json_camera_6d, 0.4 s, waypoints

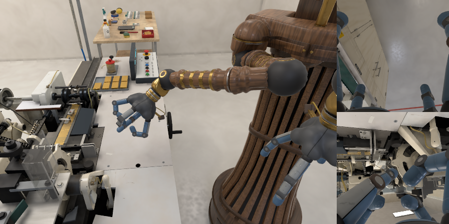R -197 69 918, -70 70 12, -19 -2 -98, 14, tips 0 0 179, 34 0 132, 0 34 132, -34 0 132. L 349 170 584, -2 81 59, 80 -33 49, 195, tips 0 110 179, 110 0 179, 0 -110 179, -110 0 179. Camera 764, 0 -81 -58
{"right": {"position": [-0.197, 0.069, 0.918], "rotation": [0.685, 0.712, -0.153, -0.194, -0.024, -0.981], "gripper": 0.014, "thumb": [0.000, 0.000, 0.179], "index": [0.034, 0.000, 0.132], "middle": [0.000, 0.034, 0.132], "ring": [-0.034, 0.000, 0.132]}, "left": {"position": [0.349, 0.170, 0.584], "rotation": [-0.594, -0.483, 0.643, 0.804, -0.332, 0.493], "gripper": 0.195, "thumb": [0.000, 0.110, 0.179], "index": [0.110, 0.000, 0.179], "middle": [0.000, -0.110, 0.179], "ring": [-0.110, 0.000, 0.179]}}

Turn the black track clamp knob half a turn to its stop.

{"right": {"position": [-0.197, 0.069, 0.918], "rotation": [0.692, 0.707, -0.146, -0.187, -0.019, -0.982], "gripper": 0.132, "thumb": [0.000, -0.083, 0.188], "index": [0.090, 0.000, 0.181], "middle": [0.000, 0.090, 0.181], "ring": [-0.090, 0.000, 0.181]}, "left": {"position": [0.350, 0.171, 0.584], "rotation": [-0.594, -0.483, 0.643, 0.804, -0.331, 0.494], "gripper": 0.195, "thumb": [0.000, 0.110, 0.179], "index": [0.110, 0.000, 0.179], "middle": [0.000, -0.110, 0.179], "ring": [-0.110, 0.000, 0.179]}}
